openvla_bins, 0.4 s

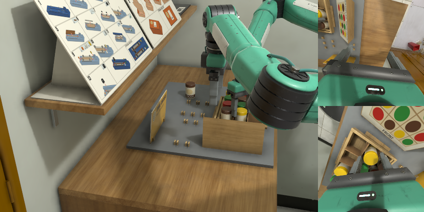R 303 18 1395, 2 89 45, -87 23 -43, 55. L 163 -40 1075, 2 90 44, -27 43 -86, 110. Base. Camera 723, -2 -90 -44

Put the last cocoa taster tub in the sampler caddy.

110 73 133 137 125 134 138 128 128 128 128 128 128 255 128 128 128
